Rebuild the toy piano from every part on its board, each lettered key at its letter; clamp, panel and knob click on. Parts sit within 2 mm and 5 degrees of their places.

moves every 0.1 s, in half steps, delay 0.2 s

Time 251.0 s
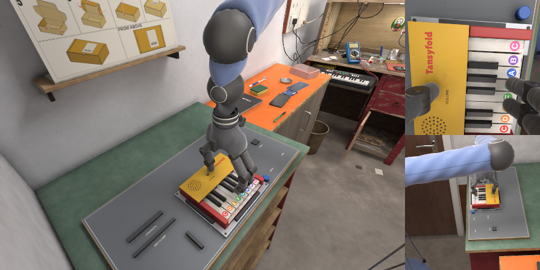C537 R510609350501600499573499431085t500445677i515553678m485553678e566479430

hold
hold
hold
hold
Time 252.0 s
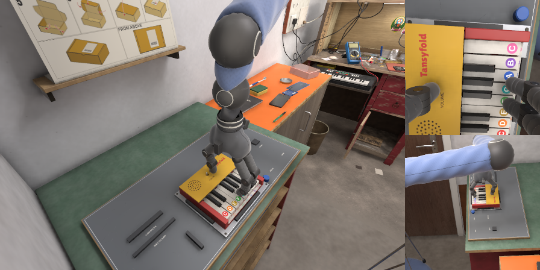C537 R511610350500600500573500431085t500445677i515553678m485553678e566479430

R502518498
R502522498
R502526498
R500498498500500500500
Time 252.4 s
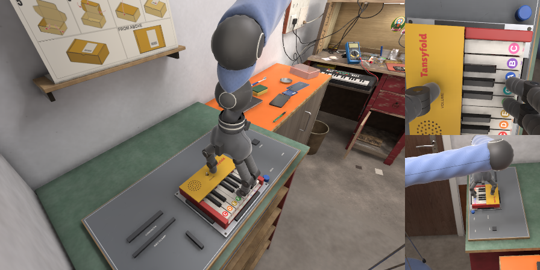C537 R511611350498600502573503431084t500446676i515553678m485553678e566479430

Rt500499502
Rt500500501
hold
hold
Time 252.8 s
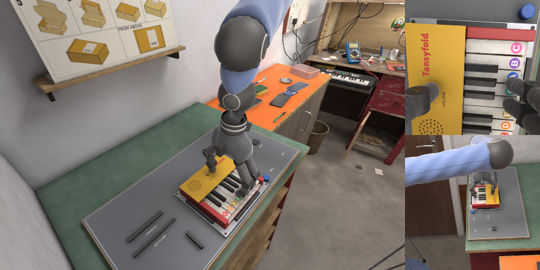C537 R510611350496600503572505431085t500445677i515553678m485553678e566479429

Rt500501500
R502496498
R502486498
R502472498
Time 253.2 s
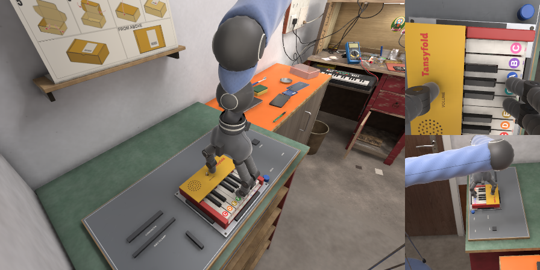C537 R510611350497600502573504431086t500444677i515553678m485553678e566479429

R500462498
R501462496
R501474496
hold
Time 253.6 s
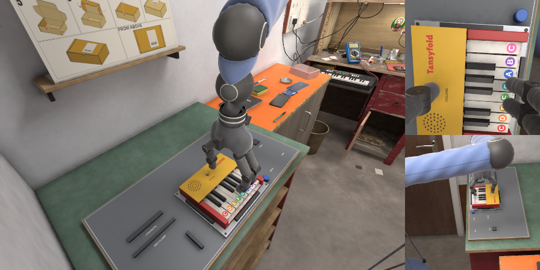C537 R510606350497600502573503431085t500445677i515553678m485553678e567477430

R502498498
hold
hold
hold
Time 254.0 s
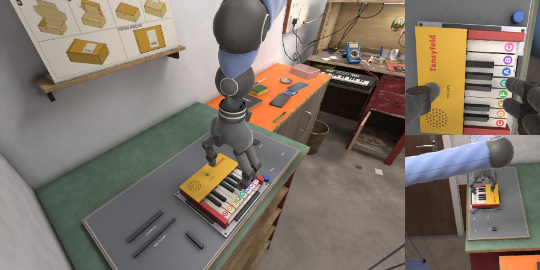C537 R511604350497600502573503431085t500445677i515553678m485553678e567475430

R504498499500492500500t500508498i500492497m500492497
R508498499500480500500t500512492i500488491m500488491e504494503
R516498503500464500500t500512489i500488488m500488488e509490508
R524496504500446500500t500511486i500487486m500487486e514490513
R531496508498428498500t500511489i500489490m500489490e519490518
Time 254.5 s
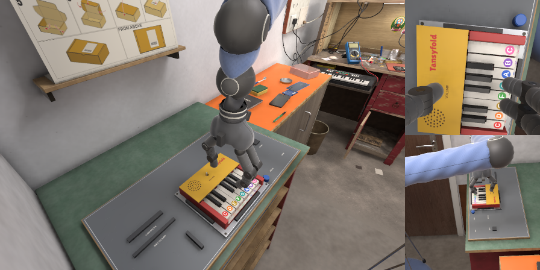C537 R511604350497600502577503436069t500453674i515545674m485545674e568475431

R537496509498412498500i500490495m500490495e523486520
R541498509498404500500i500492498m500492498e523480516
R543498510500402500500t500502500e523482518
R541496509500400498500t500503500e521486518
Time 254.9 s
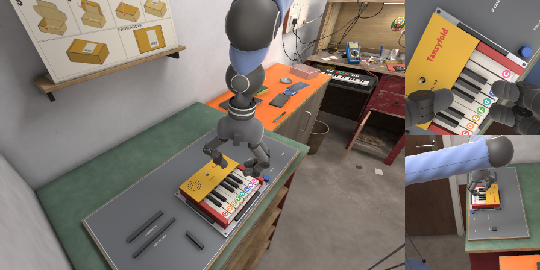C537 R517604352498600500598502481040t500467659i515530660m485530661e571471433

R543496510500400498500t500506500e522486516
R543498510500400498500t500501499i500497500m500497500e522484516
R541498509498400498500t500502500i500499500m500499500e520482514
R541500509500400498500t500503499i500498499m500498499e518484513
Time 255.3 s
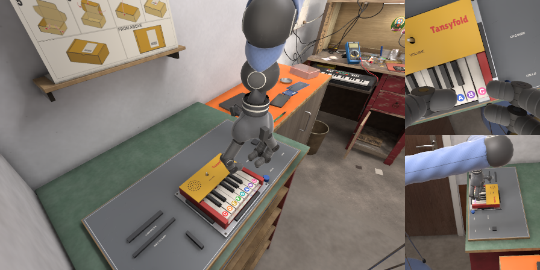C537 R526604354499600499585502552031t500472659i515525660m485525660e576467436

R541504509500400500500t500508497i500495498m500495498e517484509
R541518509500402500500t500501500i500501500m500501500
R539534509500408500500i500502501m500502501
R535552506500420500500e506562525
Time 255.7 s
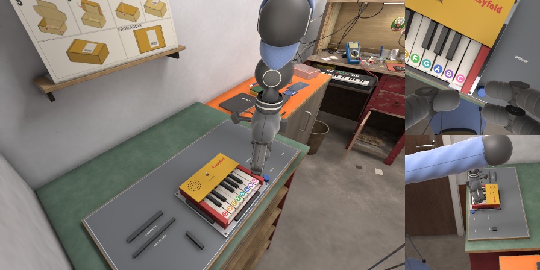C537 R535604357500600499528501596023t500476657i515522659m485522659e579462438

R528558505500434500500e507588532
R520548504500456500500e509580528
R512526502502476500500e507552518
R507510497502490500500
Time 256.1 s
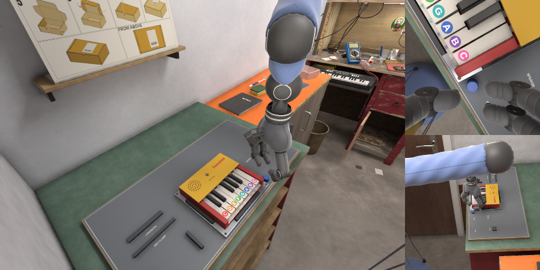C537 R542615359500600499470501595026t500475658i515523660m485524660e580472442

R505504497500494500500
hold
hold
hold
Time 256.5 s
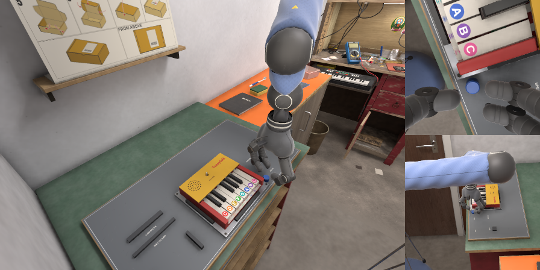C537 R543619359501600500458500591026t500474658i515524660m485524660e581479444

R500498498
hold
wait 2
R501502496
R501506494
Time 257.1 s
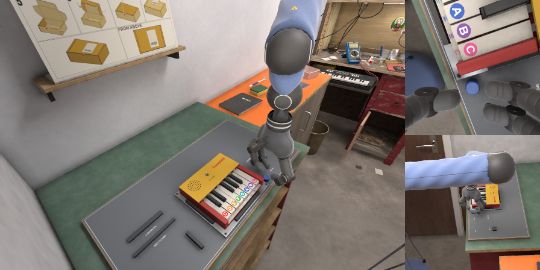C537 R543619359500600500458501591026t500474658i515524660m485524660e581479444

R501510496
R500510498
R502510498
R503508496
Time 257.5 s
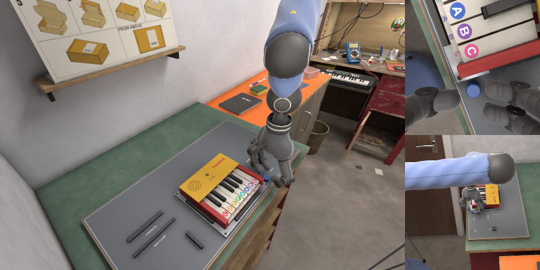C537 R543621359501600500458501591026t500474658i515524660m485524660e580480444

R503508496
R500510498
R500510498
R502508498
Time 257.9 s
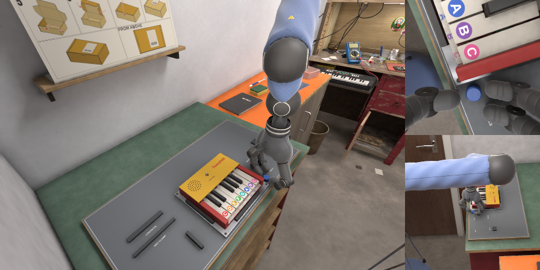C537 R543623359500600500458501591026t500474658i515524660m485524660e580482444

R502506498
hold
R500498498
Ri500501501
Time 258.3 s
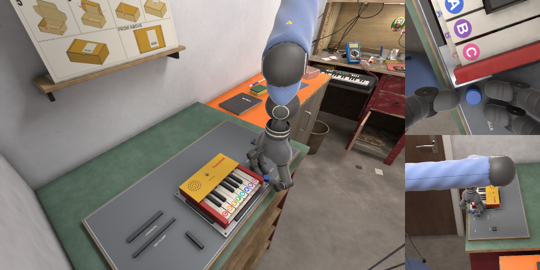C537 R543625359500600500458501591026t500474658i515523659m485523660e579484444

Rm500501501
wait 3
Rt500504500i500498501m500497500
R501498496t500505500i500496500m500495500
Rt500505500i500495500
Ri500495500m500495500
R500498498t500503500i500495500m500495500
